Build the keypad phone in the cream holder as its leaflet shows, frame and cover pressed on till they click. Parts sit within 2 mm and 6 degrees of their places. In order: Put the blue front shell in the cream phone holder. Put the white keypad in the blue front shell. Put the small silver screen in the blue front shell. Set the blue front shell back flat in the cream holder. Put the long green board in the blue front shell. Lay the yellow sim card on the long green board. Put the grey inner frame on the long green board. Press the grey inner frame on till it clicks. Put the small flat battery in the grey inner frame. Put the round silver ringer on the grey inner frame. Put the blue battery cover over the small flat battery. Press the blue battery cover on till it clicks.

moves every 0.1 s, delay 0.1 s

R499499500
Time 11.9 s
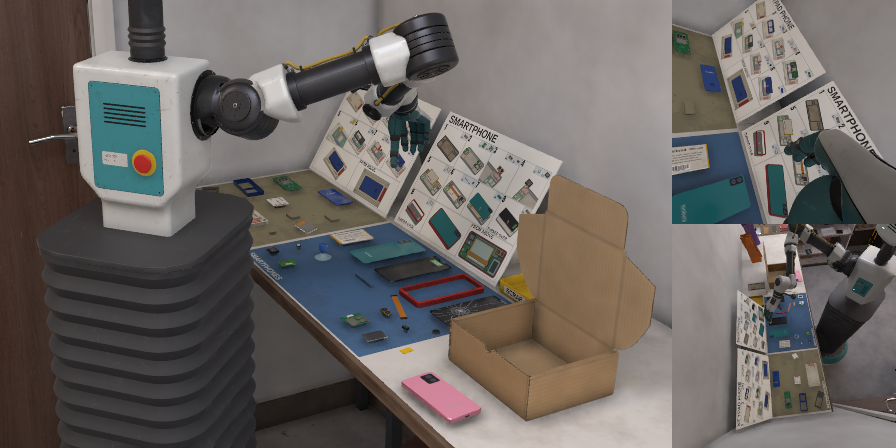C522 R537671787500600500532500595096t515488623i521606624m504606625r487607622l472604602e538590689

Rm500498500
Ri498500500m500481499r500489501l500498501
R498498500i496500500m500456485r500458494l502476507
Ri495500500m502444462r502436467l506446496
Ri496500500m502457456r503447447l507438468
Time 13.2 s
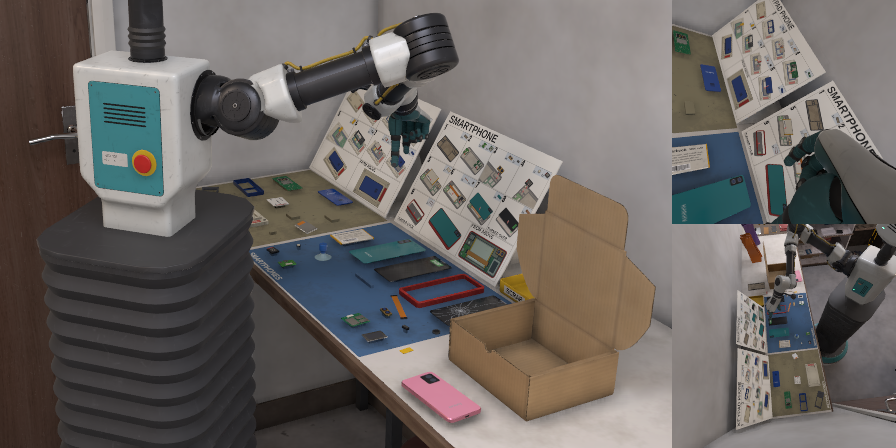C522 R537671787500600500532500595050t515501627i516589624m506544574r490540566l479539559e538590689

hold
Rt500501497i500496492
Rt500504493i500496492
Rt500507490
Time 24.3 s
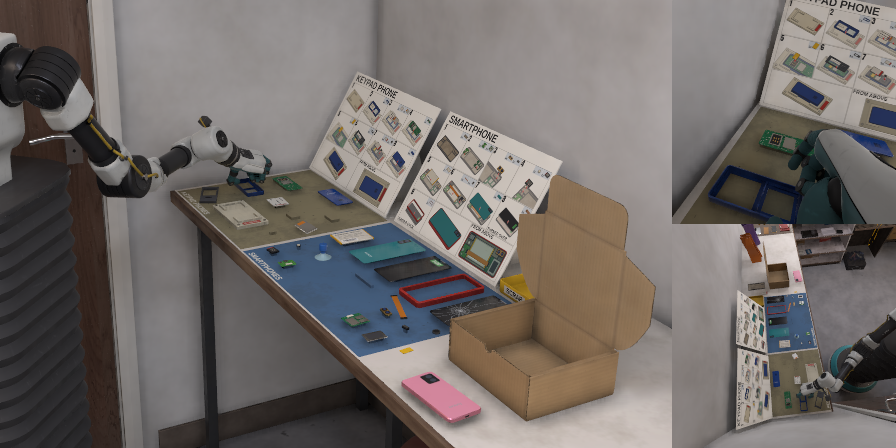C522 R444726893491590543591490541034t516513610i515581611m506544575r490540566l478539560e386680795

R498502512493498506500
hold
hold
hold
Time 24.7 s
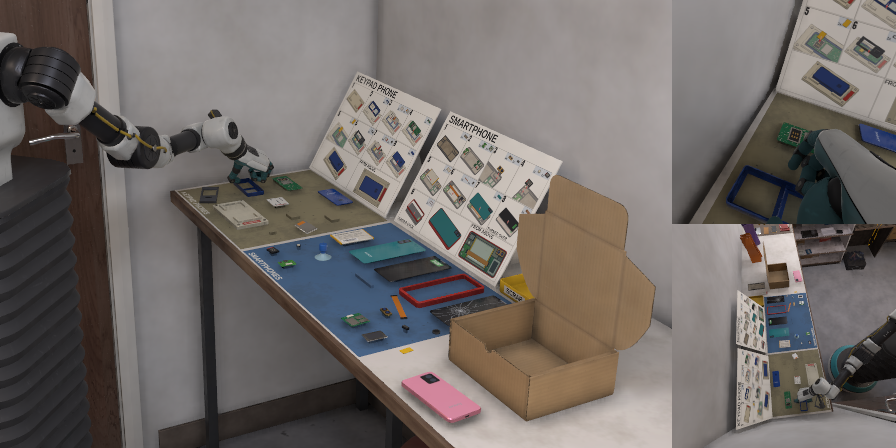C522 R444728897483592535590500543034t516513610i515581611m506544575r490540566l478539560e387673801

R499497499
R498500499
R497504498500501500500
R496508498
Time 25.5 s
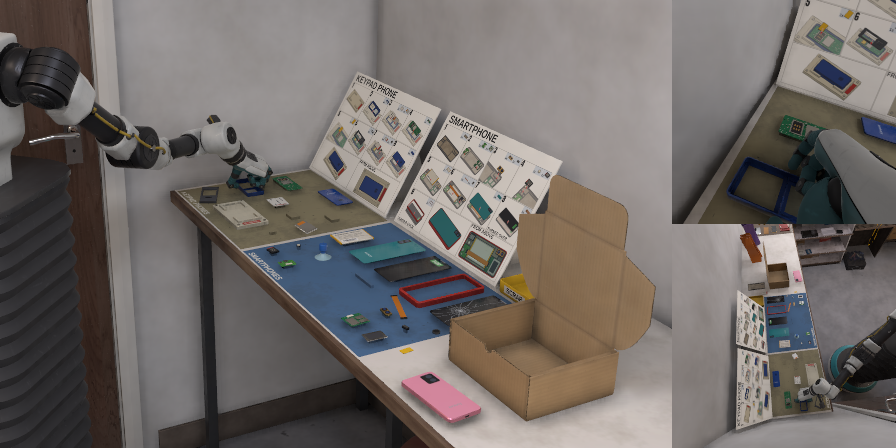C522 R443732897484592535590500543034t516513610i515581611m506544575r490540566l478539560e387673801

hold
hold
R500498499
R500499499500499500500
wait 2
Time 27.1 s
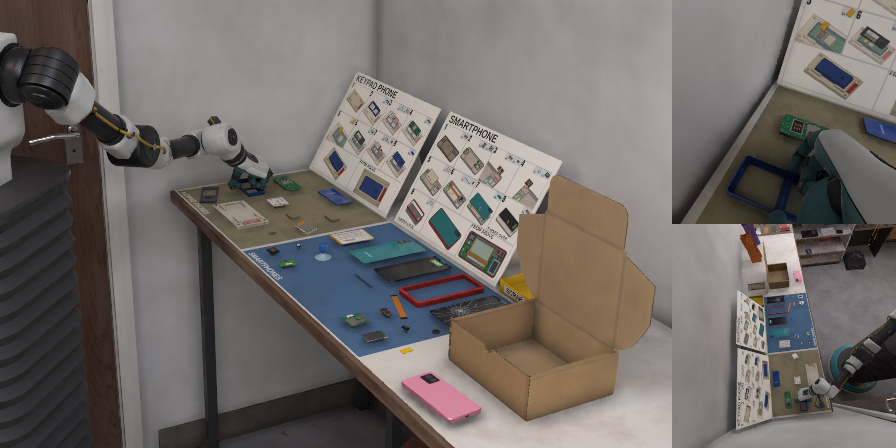C522 R443732897483592535590500543026t516518607i517576608m506544572r490540564l479539558e387673802

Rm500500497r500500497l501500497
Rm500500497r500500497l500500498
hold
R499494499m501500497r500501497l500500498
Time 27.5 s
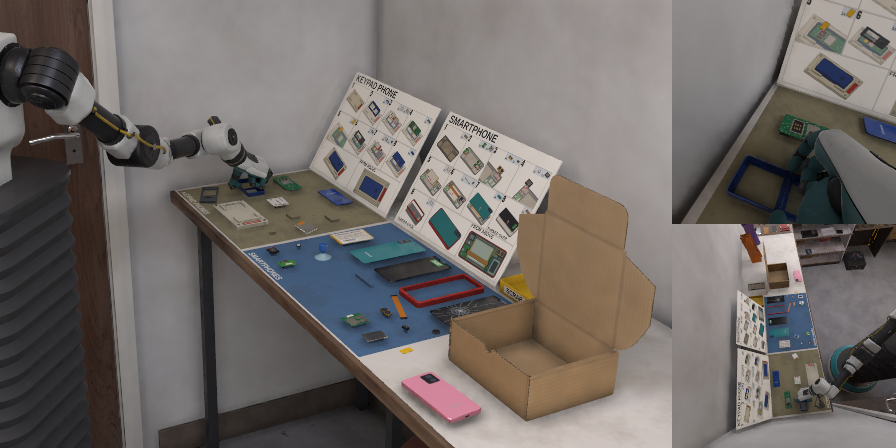C522 R443732897483592535590500543026t516518607i516576608m506544568r490540561l479540555e387673802

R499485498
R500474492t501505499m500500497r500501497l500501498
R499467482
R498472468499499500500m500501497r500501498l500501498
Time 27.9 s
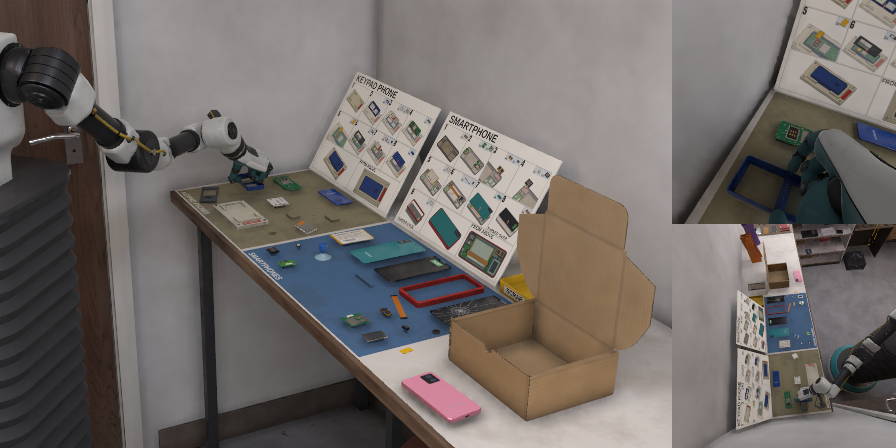C522 R444725894483592535590500543026t517518607i516576608m506544565r490541558l478541553e387678797

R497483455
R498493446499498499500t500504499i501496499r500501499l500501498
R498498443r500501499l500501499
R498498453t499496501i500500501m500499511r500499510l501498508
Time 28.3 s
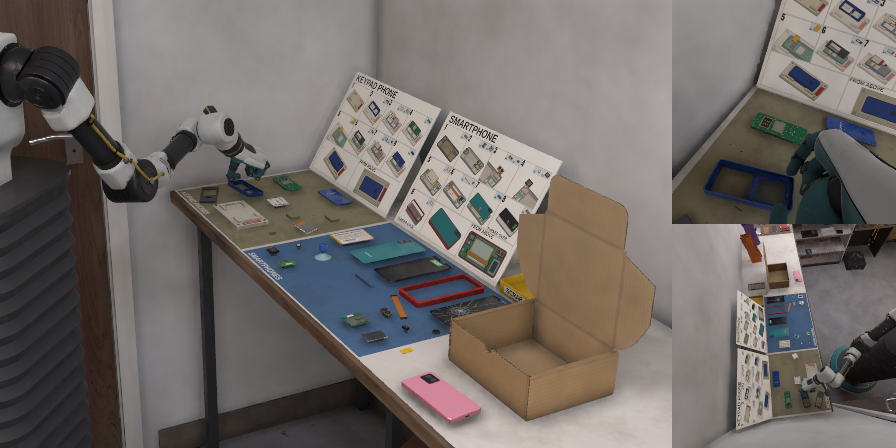C522 R444720875484593534590499545018t517524605i517570606m507545563r490542556l478542551e389690778

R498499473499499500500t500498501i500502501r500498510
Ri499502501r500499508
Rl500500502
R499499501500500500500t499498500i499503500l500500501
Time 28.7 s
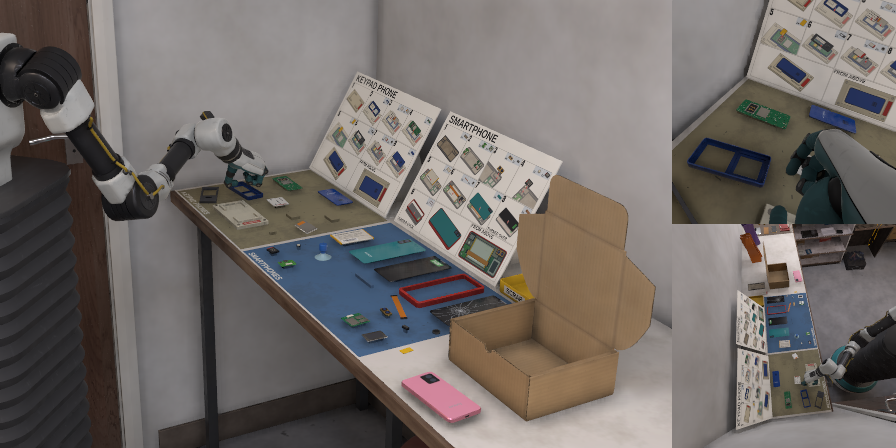C522 R443720868484593534589499545020t517522606i517571608m507544574r490540566l479539559e390692771

R499500506500499500500t498491503i498509503
R498503515501498500500
R497507525501496500500
R497509531501495500500i500502501
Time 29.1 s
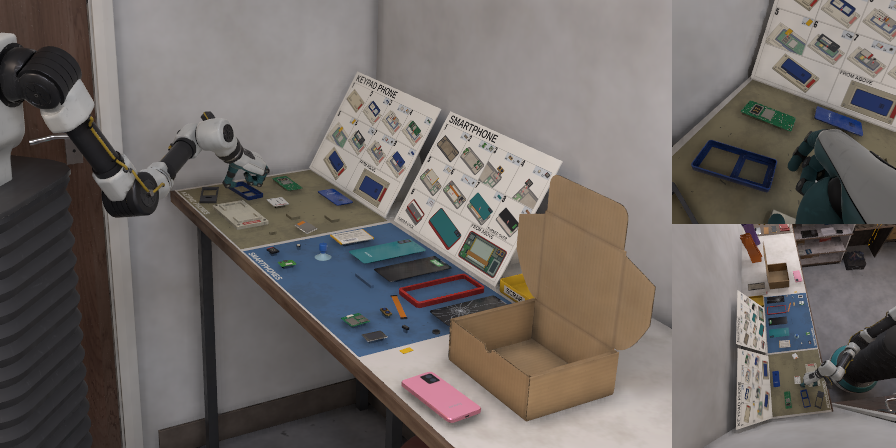C522 R443722874483593534588499548033t515514609i515580610m507544574r490540566l479539560e389691776

R498510533500495500500
R498510533500495501500
R498510529501496501500
R498511524501496500500
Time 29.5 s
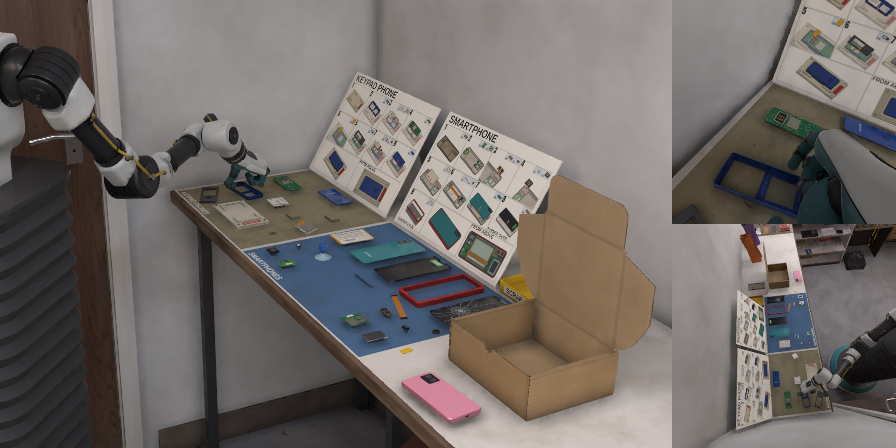C522 R442727886479592532584500554034t515513609i515581611m507544574r490540566l479539560e389684788

R498512515
R499511507
R499508501
hold
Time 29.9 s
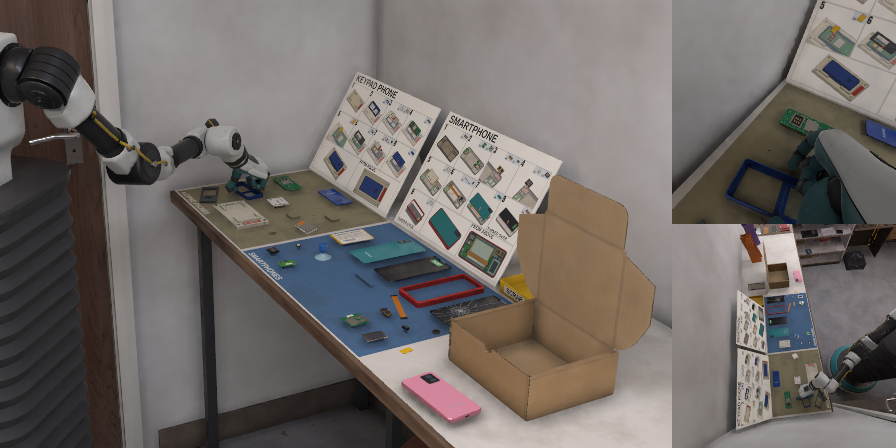C522 R442732891479592532583500555034t515513609i515581611m507544574r490540566l479539560e389680793

hold
R498498499t501502498i501498496
Rt501505497i501495497
hold
Rt500504498i500495499
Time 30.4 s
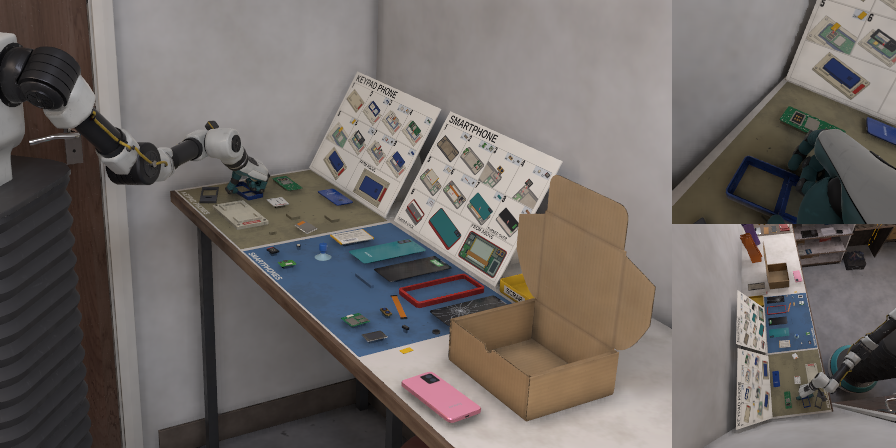C522 R442732890479592532583500555029t516516607i516577608m507544574r490540566l479539560e388680793

Rt500503500i500497500
Rt500502499i500498499l500500499
Rt501504499i501496499m500500497r500500497l500500497
hold
Rt500504499m500500497
Rt499505499i500495498m500500497r500500497l501501498
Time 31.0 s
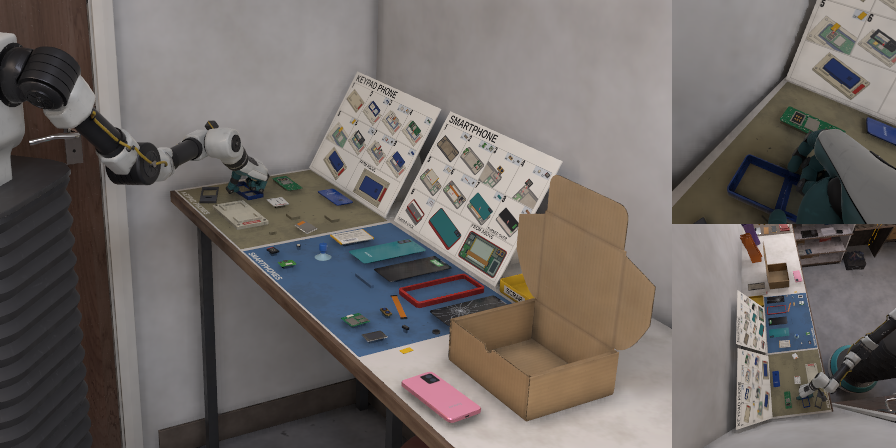C522 R442732890479592532583500555026t517518607i517576608m507544571r490540563l478539557e388680793

Rm500500497l501501498
Rm500500497r500500497l501501498
R499495499m500500497r500500497l500500498
R499486497
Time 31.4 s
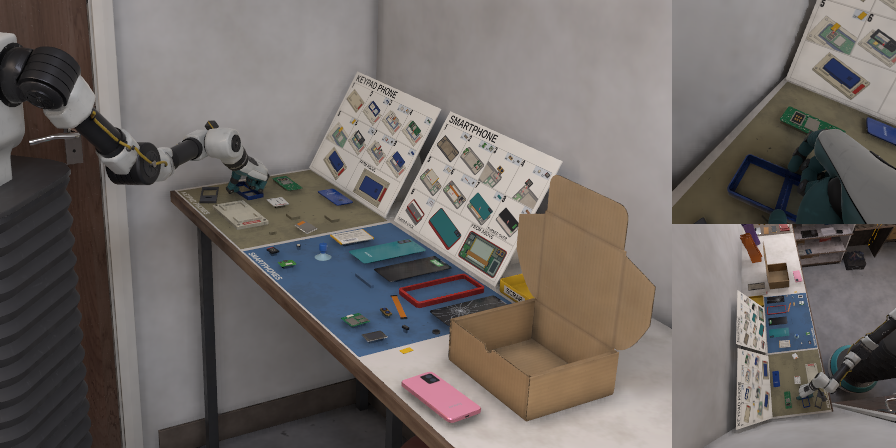C522 R442732890479592532583500555026t516519607i516576607m507544567r490540560l479540554e388680793

R499476493m500500497r500501497l500500498
R499469482
R499470468500501500500
R499480453499503500500m500501498r499501499l500501499
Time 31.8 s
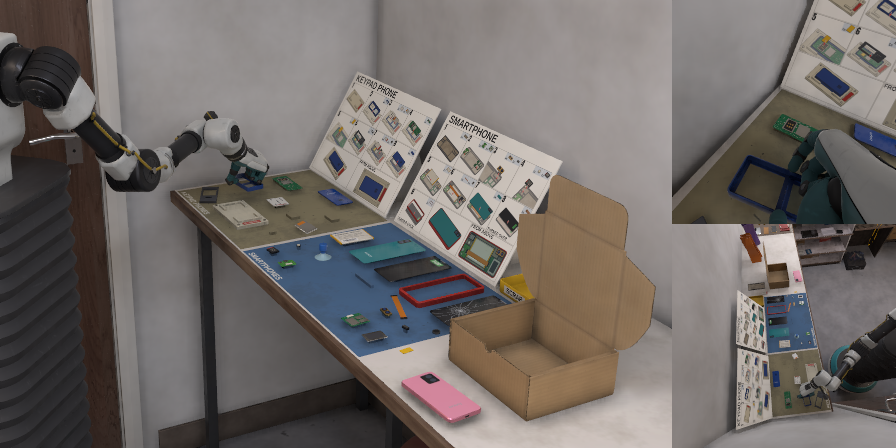C522 R442722884479592533584499555026t516519607i516576607m507544565r491541557l479540552e390685786

R499492443499503500500
R499498439499503499500
R500499439499503499500r500501499l500501499
R499500442498504499500
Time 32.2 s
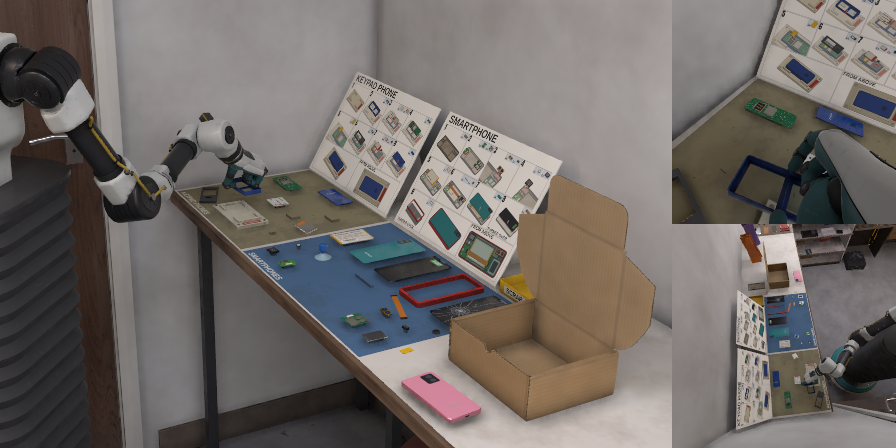C522 R443721862482593533586499551027t516519607i516576607m507545563r490542557l478541552e393694763

R499503450
R499510467499502500500
R499514483
R499511494
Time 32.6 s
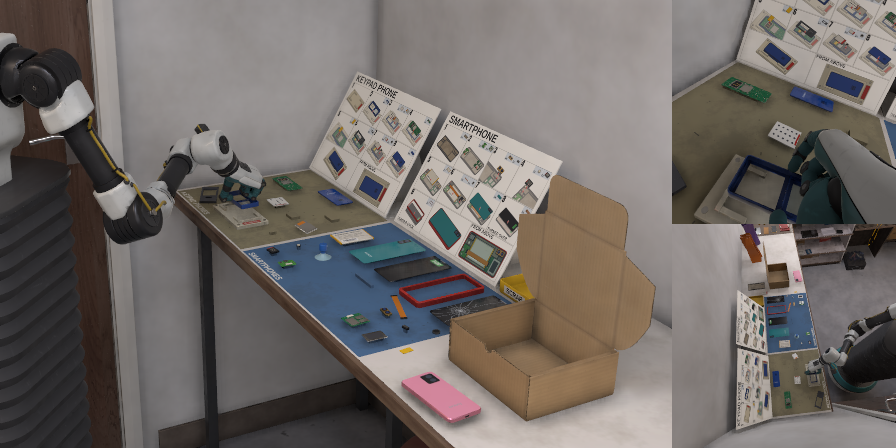C522 R443724847484593532588499548027t516519607i516576607m507545563r490542556l478542551e396695748

hold
hold
hold
R498499502499501499500
R496500503498502499500
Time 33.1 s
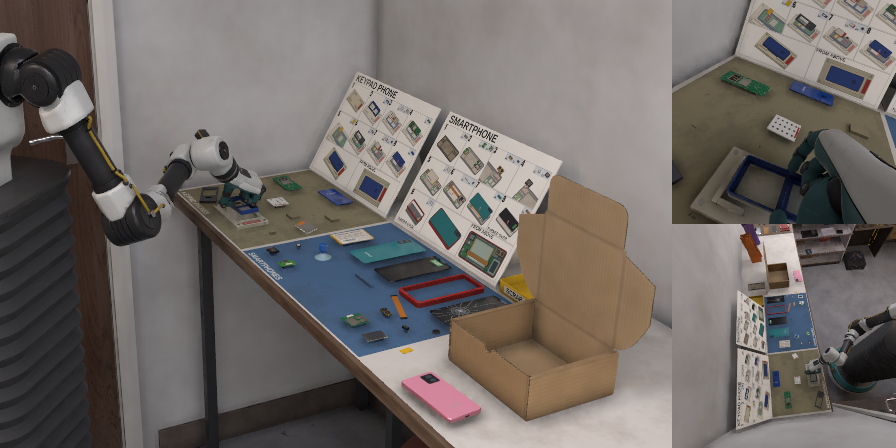C522 R443726847484594532588499548027t516519607i516576607m507545563r490542556l478542551e395696748

R496503503
R497505501
R499505500
R499504500
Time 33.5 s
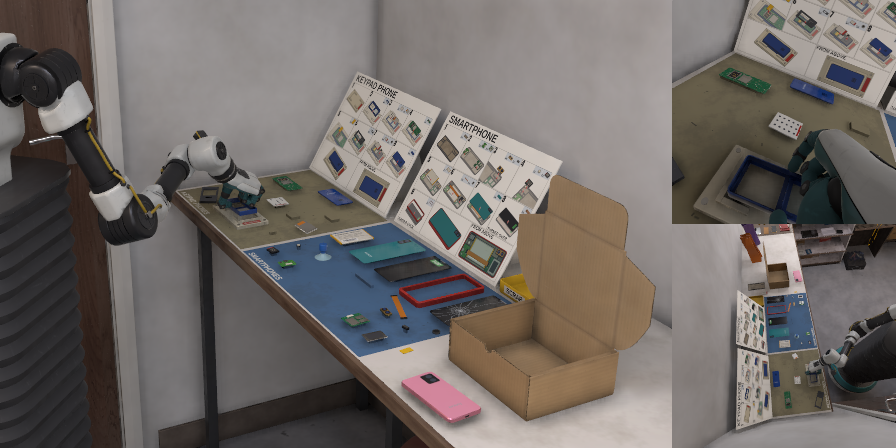C522 R442728848485594530589499546027t516519607i516576607m507545563r490542556l478542551e393696749

R499502501
R498501502
R499501501503500500500
R499502499505500502500
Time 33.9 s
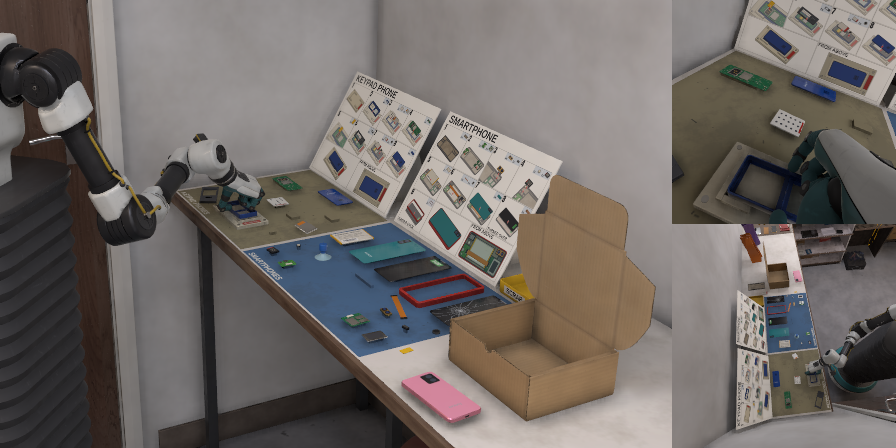C522 R442729848485594531589499546027t516519607i516576607m507545563r490542556l478542551e392697750

hold
hold
hold
hold
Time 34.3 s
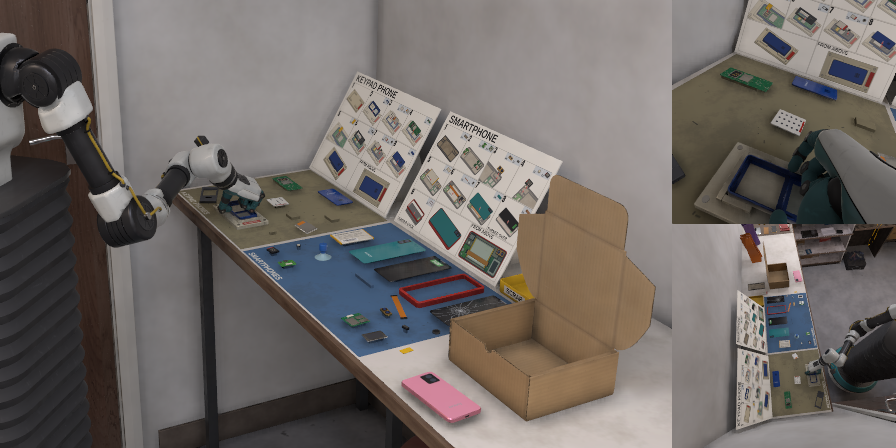C522 R442730848483592534589499546027t516519607i516576607m507545563r490542556l478542551e393696748

hold
R499499500
R499500501
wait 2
Rt500503499i500496499
Rt500501500i500499500
Rt500499500i500501500
Rt499497501i499502501
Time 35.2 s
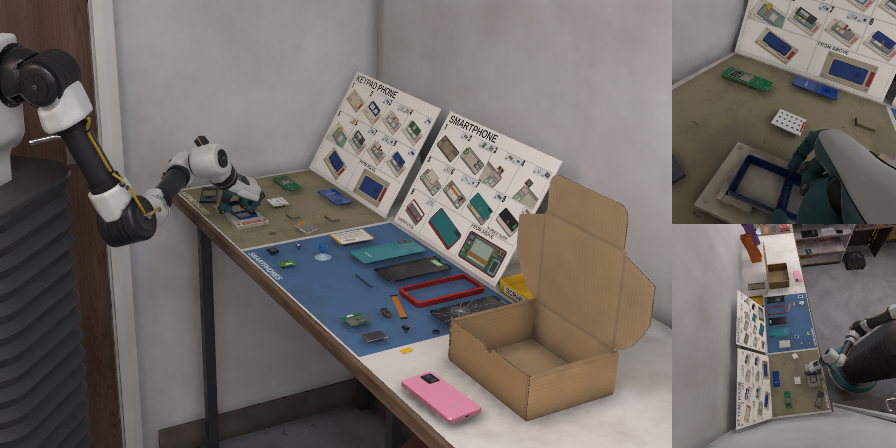C522 R442730848483592534589499547027t516518606i516577607m507545563r490542556l478542551e393696748

hold
hold
R499497499t500499500
R500490495502500498500m500500501r500500501l500500501
R501483490505500496500t501499500m500499505r500500503l501498503
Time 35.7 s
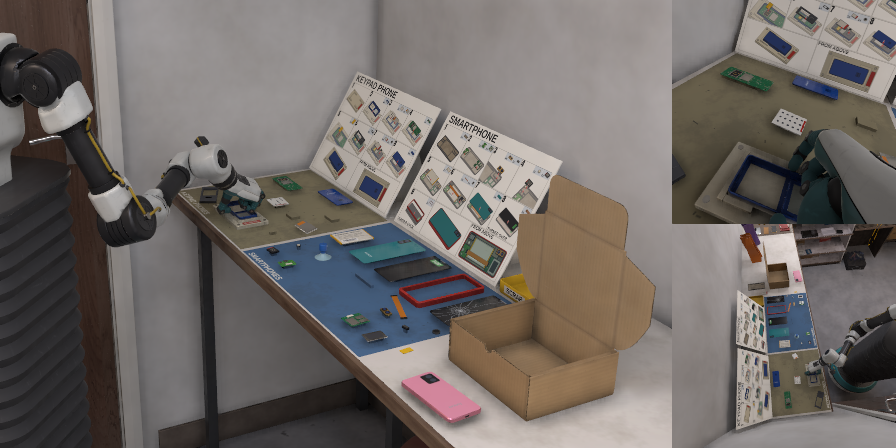C522 R442729848483592535589498546031t515516607i516578608m507545563r490542556l478542551e393696747

R503479482509499492500m500498507r500499504l501497504
R503478476512499490500m500498508r500498507l500499504
R502480475513499490500m500500506r500500504l500499502
R501484481511499492500r500500504l500500502
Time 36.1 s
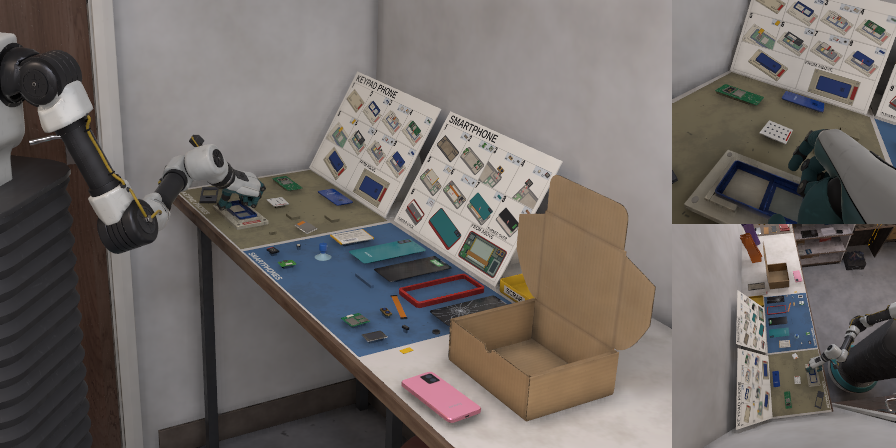C522 R444721840493588548587482546030t516515607i516578608m507543572r490541562l478540556e397694731

R500490489506499495500m499501502r500500502
Rl500500502
Rm500500501r500500502
Rm500500501r500500502l500500502
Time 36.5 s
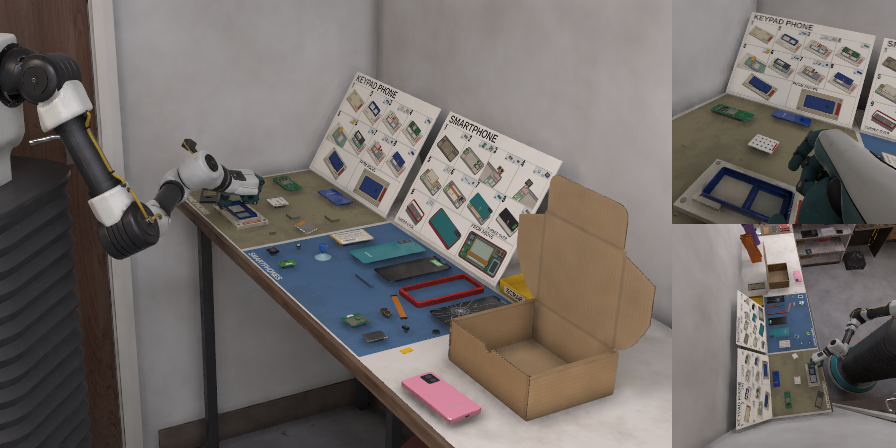C522 R444719838497585552586475545031t516515607i516578608m506544574r490541564l478539557e398692725

hold
R505499505501502499500t500502500i500499500r500499500l501500501
R515500513502504497500t501506499i501495499m500500498r500500498l501500499
R528501524502507495500t500503500i500498500m500500499r500499500l501500501
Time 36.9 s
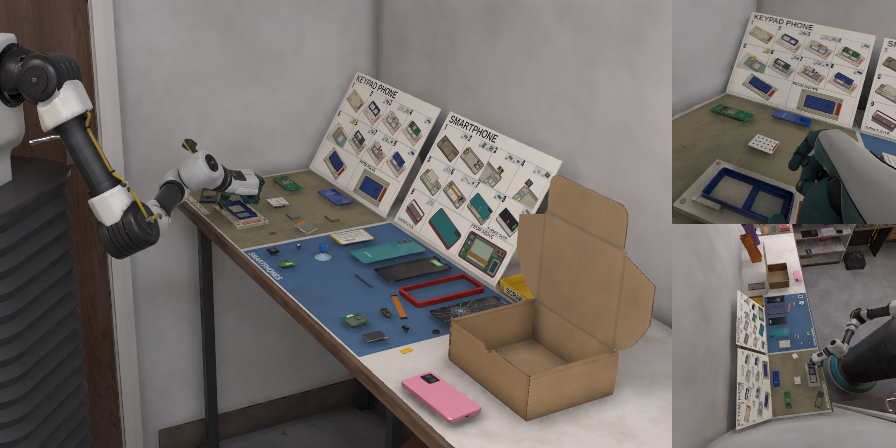C522 R446719839498585553586475544030t516516607i516578608m506544574r490541566l478539559e398693728

R538501533502509494500t501506499i501495498m500500498r500500498l500500499
R539501535502510494500t500498500i500502500m500500501r500500501l500500501
R532501529502508495500
R520500518502506496500
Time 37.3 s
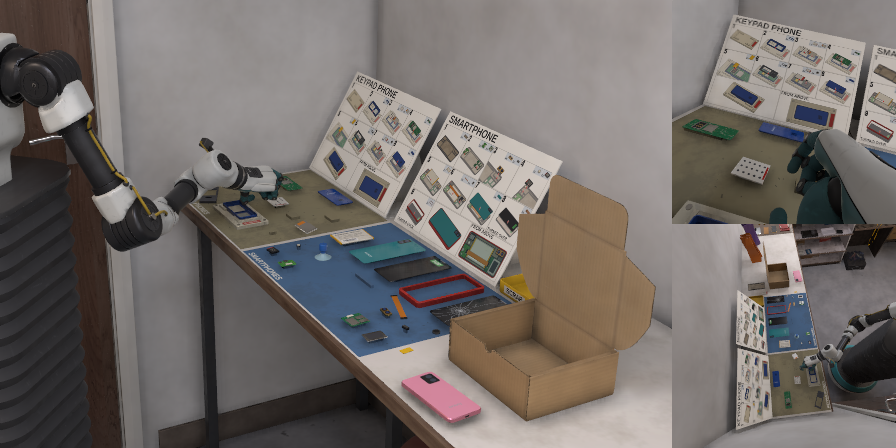C522 R460720851510583555588467533025t516520607i516575607m506544573r490540565l479539559e397695746

R509498508
hold
R499498499
hold
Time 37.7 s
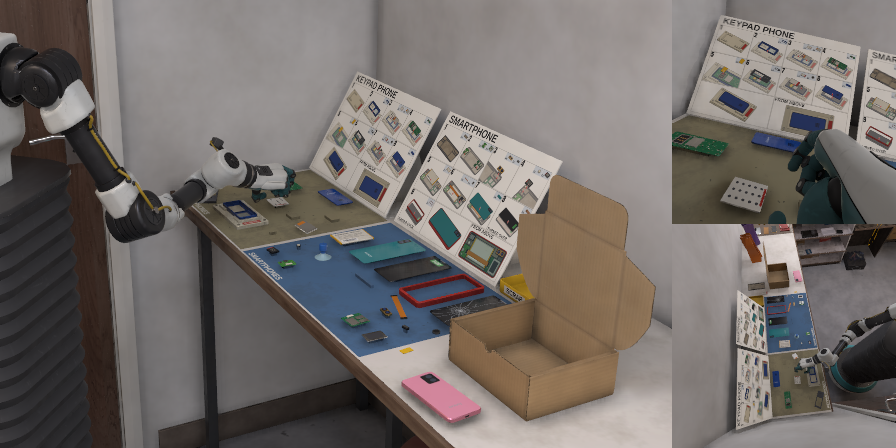C522 R464720854514582556589465530028t516517607i516577608m506544574r490540566l479539559e397695750

hold
hold
R501503507497499505500
R502507514494497510500
R503510522492496514500
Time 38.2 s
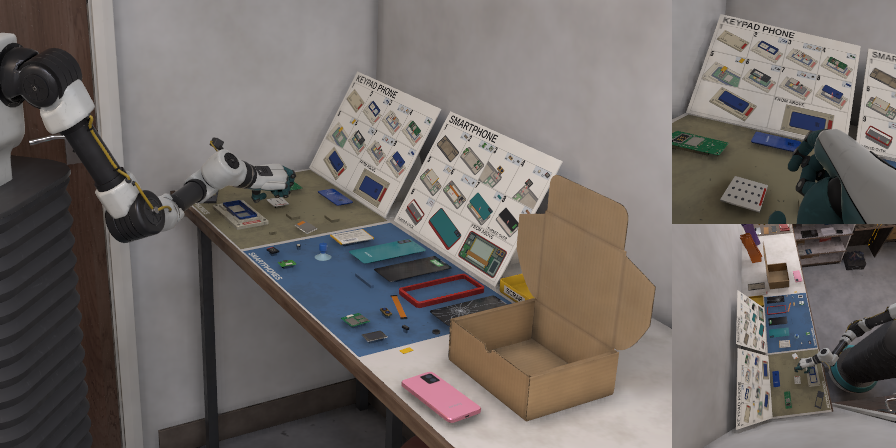C522 R464721856511584554590469531028t516517607i516577608m506544574r490540566l479539559e398694754

R502512523491496515500
R502513524491496516500
R502513522491496515500
R501512515493497510500
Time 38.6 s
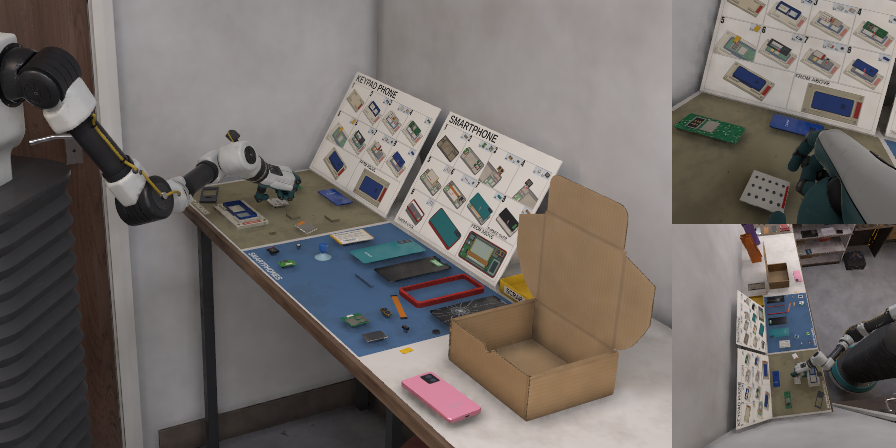C522 R465728864490589544592492538028t516517607i516577608m506544574r490540566l479539559e401688769

R500511507496498505500
R499507501
hold
hold
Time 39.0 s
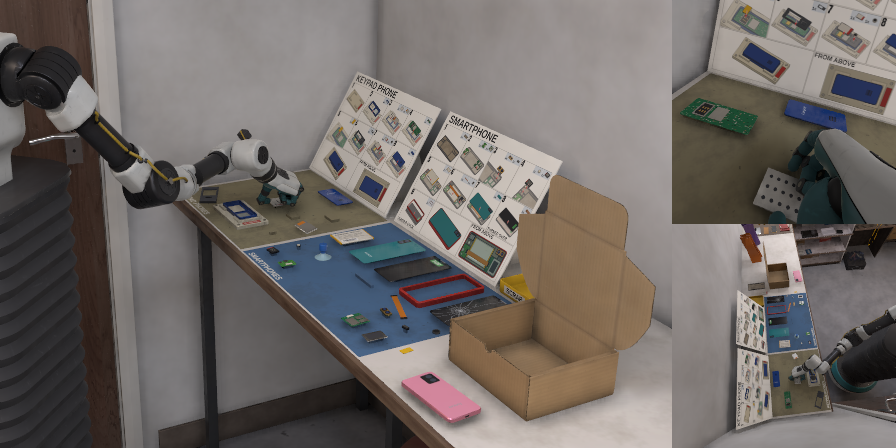C522 R465732867483591539591500541028t516517607i516577608m506544574r490540566l479539559e401686774

hold
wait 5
Rt500505500i500495500
hold
Ri501495500
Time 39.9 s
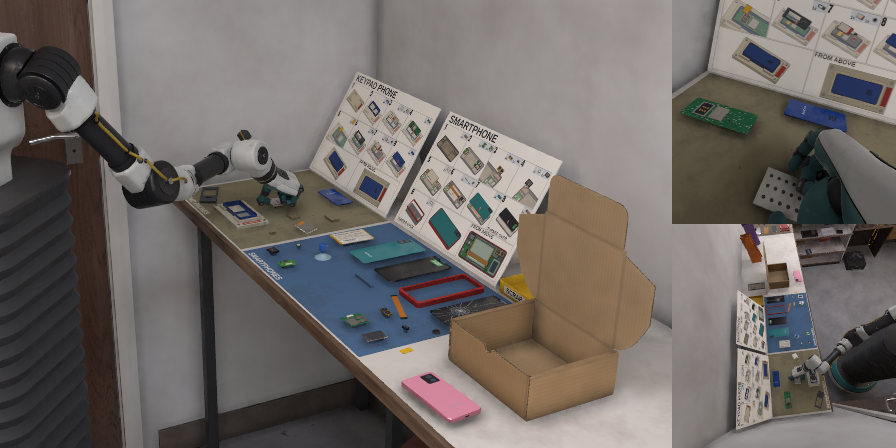C522 R465732867483591539591500541025t516519607i516575608m506544574r490540566l479539559e401686774

Rt501503500i501495500
Rt500499499i500498499
Rt500502499i500496498m500500498r500500498l500500498
Rt500503498m500500497r500500497
Rt500505499i500496499m500500497l501500497
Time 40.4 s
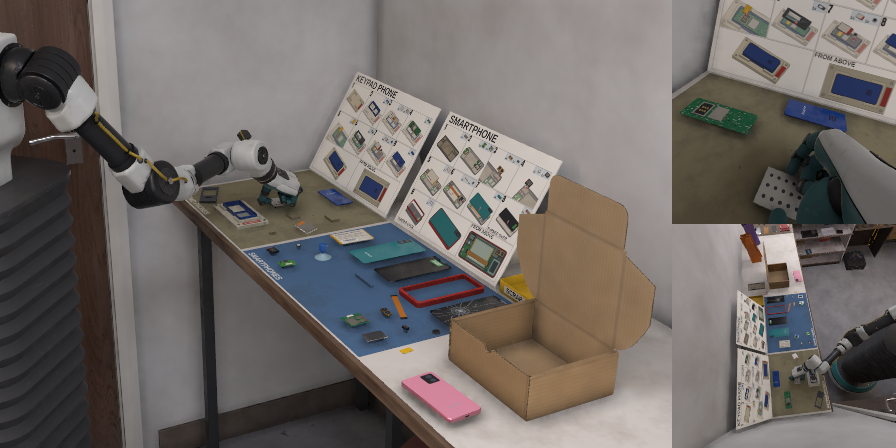C522 R465732867483591539591500541023t516520607i517572607m506544573r490540565l479539558e401686774

Ri501495499m500500497r500500497
Rt500502499i501496499m500500497r500500497l501501498
Rm500500497l500500498
R498496499r500501498l500501498
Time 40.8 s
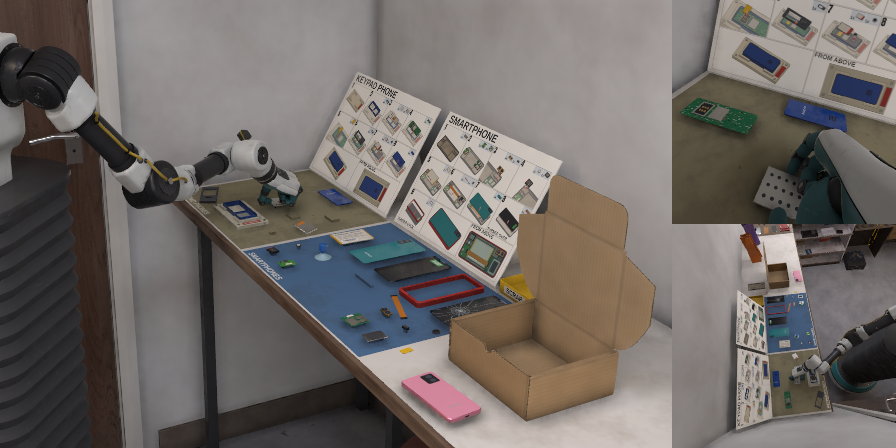C522 R465732867483591539591500541023t517520607i517572608m506544569r490540561l479540556e401686774

R497488499
R495478497
R485471492
R473470486500498500500
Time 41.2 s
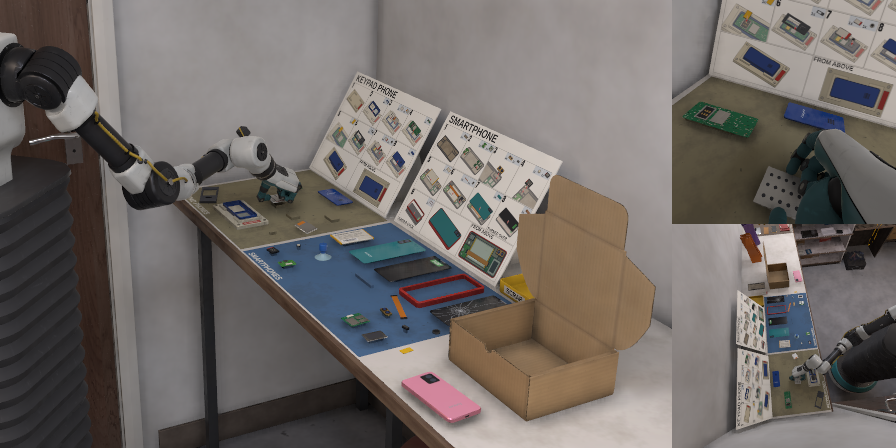C522 R464727867483591539591500541023t517520607i517572608m506544568r491541560l479541554e401687771

R460479480500497500500
R452490476500496500500
R451501476500496500500t499503499m500500499
R456506479500496500500i500495499r499501499
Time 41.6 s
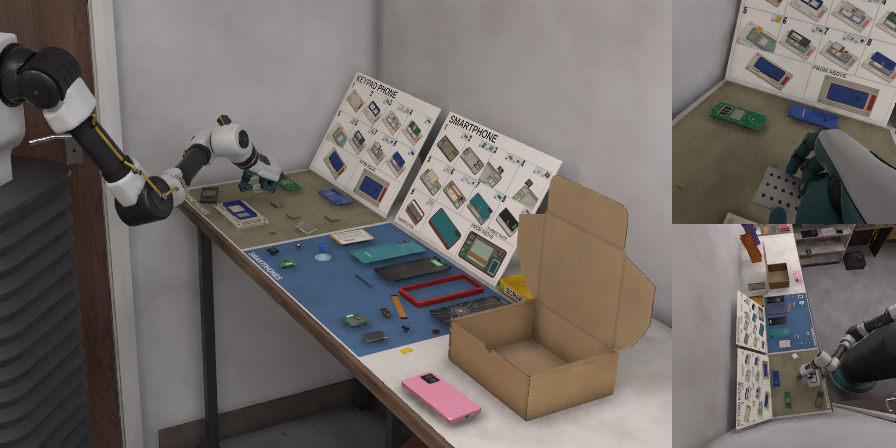C522 R449721859482591538590499544023t517520607i517572608m506544568r491541560l479541554e396694758

R470513486t500504499m500501498r499501498l500500499
R485516493500498501500t500505499i500494498m500501498l500501498
R496512498t500504499i501495498m500501497r500501498
Rt500502499i501496499m500500499l500500499
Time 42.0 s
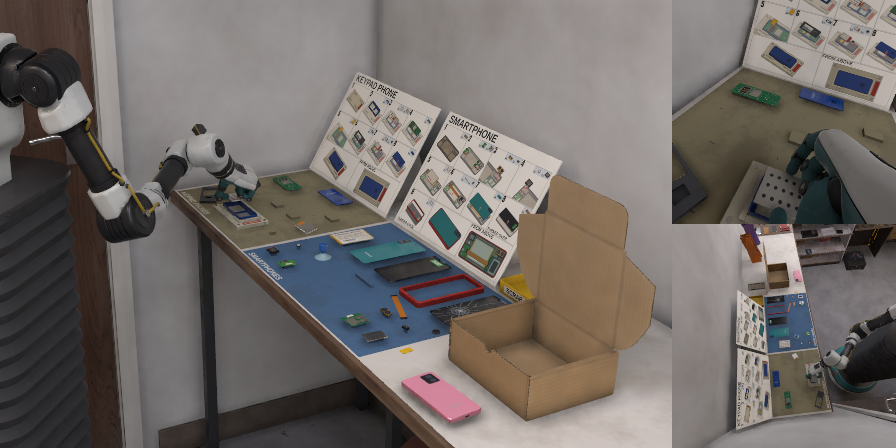C522 R439726854480591538588500547023t516520607i517572608m506545566r490542558l478541553e391697752

Rm500500501r500500501l500499501
Rm500499503r500499502
Rl501499502
R498499500
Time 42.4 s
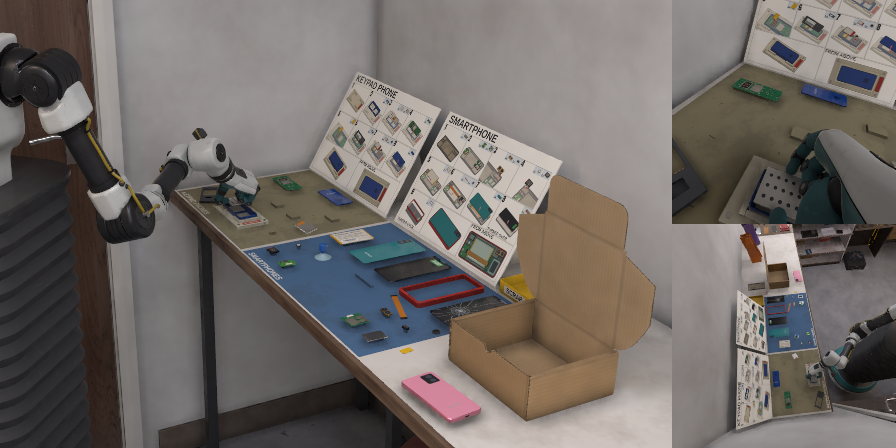C522 R439726854480591538588500547023t517520607i517572608m506544567r490541559l479540554e391697752

R499502500501500500500
R499504500502501500500
R499504499502501500500
R499503499
hold
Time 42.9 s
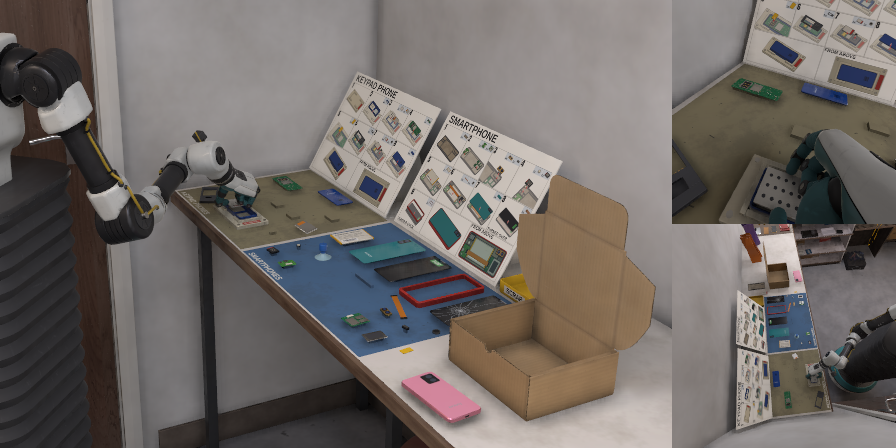C522 R439728854480590540589499546023t517520607i517572608m506544567r490541560l479540554e391697751

hold
hold
Ri500497499r500500501
Rt500501500i500499500r500500501
Rt500499500i500501500r500500499
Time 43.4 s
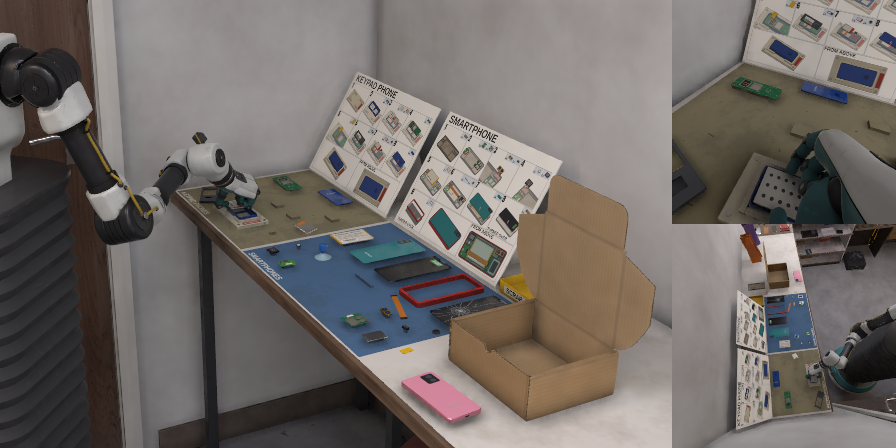C522 R439729854480590540589499546023t517520607i517572608m506544567r490541560l479540554e391697751

Rt499497500i500503500r500500499
hold
Rt500499500m500500502r500500502l500500502
R498498500m500500503
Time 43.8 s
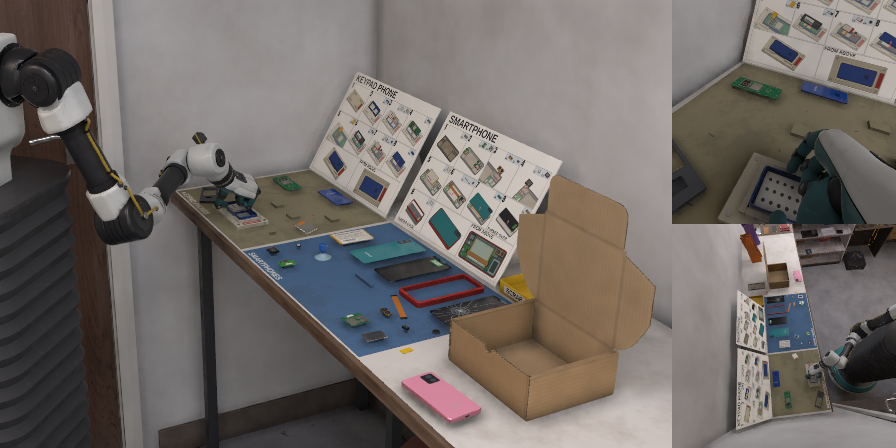C522 R439729854480590540589499546026t516518607i517575608m506544568r490541560l479540555e391697751

R494496498496500500500m500500503
R488494496491500500500m500500503r500500502l500500502
R483494494486500500500m500500503r500500502l500499502
R481497494485499500500i500500499m500500503l500499503
R485502495488499501500r500500502
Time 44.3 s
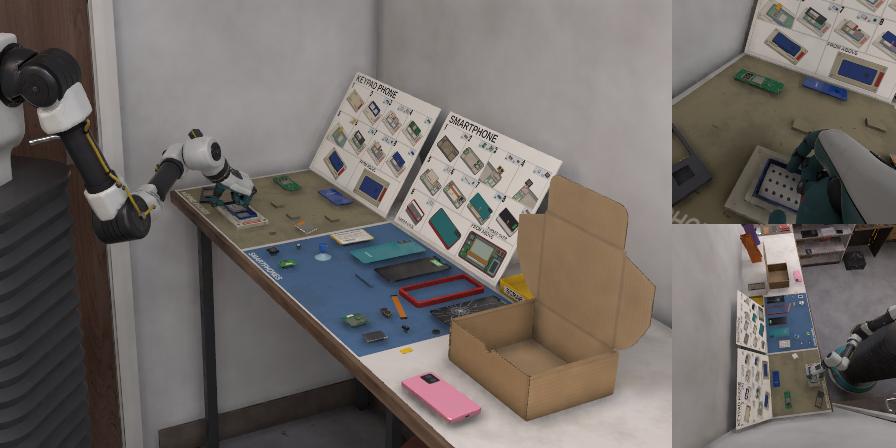C522 R435728852480594528589505546026t516518607i517575608m506544572r490541563l478539558e387698756

R490506497492499501500
R495506498496500500500m500500501
R498503500r500499501
R500501502
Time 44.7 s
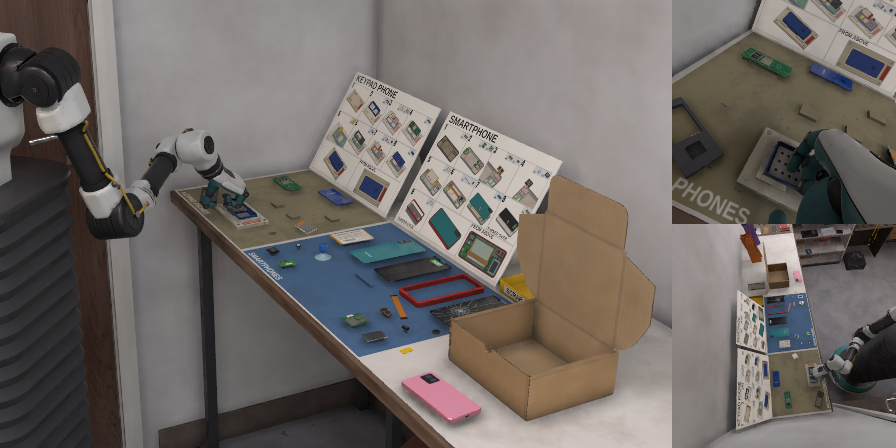C522 R431730850480596519588509546026t516518607i517575607m506544574r490541565l478539559e384698759

R500499504r500499501
R500499504
hold
R499498498i499500501
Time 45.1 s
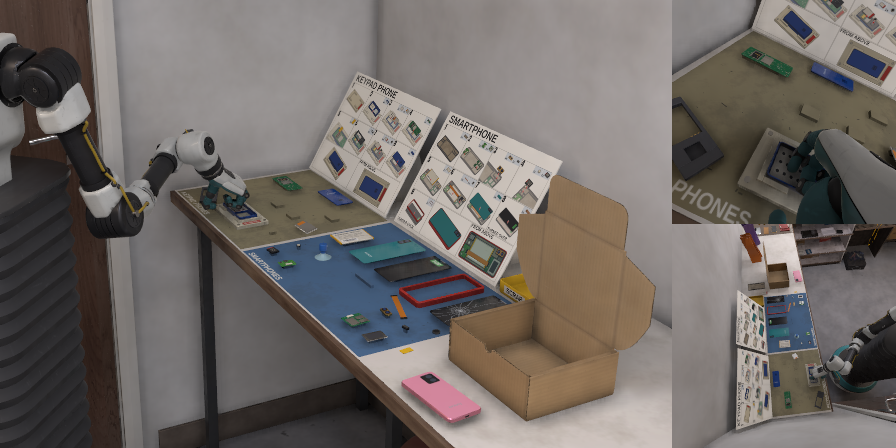C522 R432730851480596519588509546026t516518607i517575607m506544574r490540566l478539559e384698760

R497498495
R497499493
R497499493
R498499495
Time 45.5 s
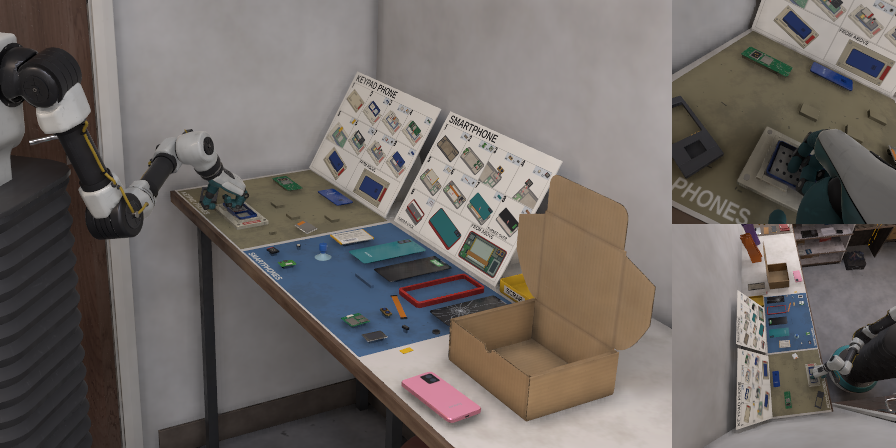C522 R431730849480596519588509546026t516518607i516575608m506544574r490540566l478539559e384698758

R498499497
hold
hold
R499499500
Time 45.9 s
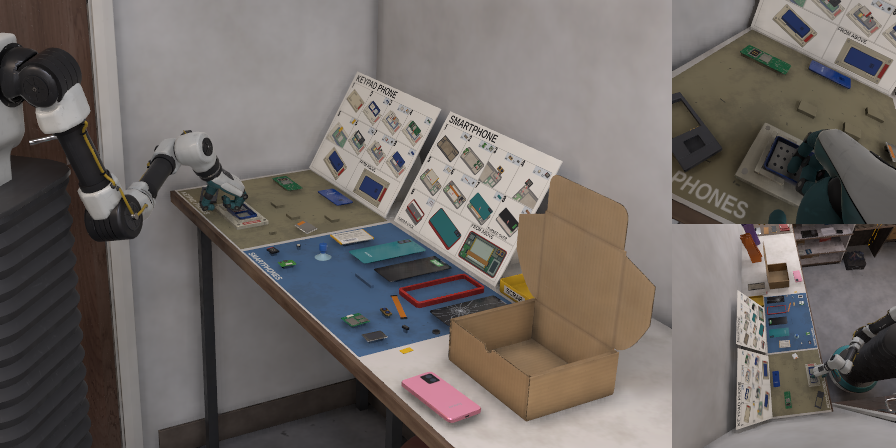C522 R431730849480596519588509546026t516518607i516575608m506544574r490540566l478539559e384699757

R500495499501500499500
R503488497504500498500
R507483495509500495500
R511483491513499493500
R513486489516499491500
